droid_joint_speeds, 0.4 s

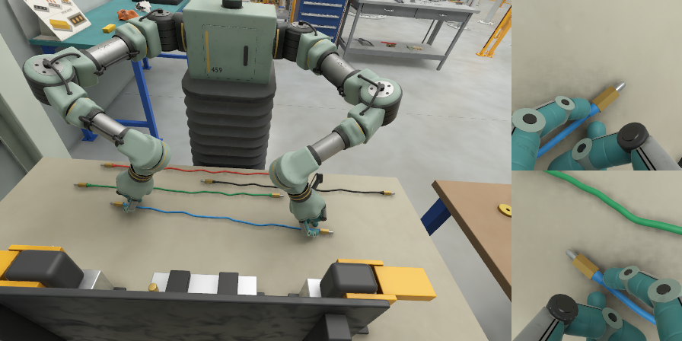R joints 86 33 -112 102 -146 118 129, 461 -278 876, -5 -50 -87, 8 86 -50, 24, tips 0 29 102, 14 8 147, -14 8 147. L joints 87 32 -114 95 -146 111 116, 515 292 877, 5 50 -86, 8 86 50, 23, tips 0 -28 102, 13 -8 146, -13 -8 146. Torso joints 408. Base. Camera 932 69 1484, -72 4 -69, -1 100 7

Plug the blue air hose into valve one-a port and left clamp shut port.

[-0.04, 0.02, -0.01, -0.02, -0.02, -0.04, 0.00, 0.83, 0.000, 0.000, 0.000, 0.000, 0.000, 0.000, 0.000, 0.000, 0.000, -0.03, 0.01, -0.02, -0.04, 0.00, -0.06, 0.00, 0.84, 0.000, 0.000, 0.000, 0.000, 0.000, 0.000, 0.000, 0.000, 0.000, 0.000, 0.000, 0.000, 0.000]
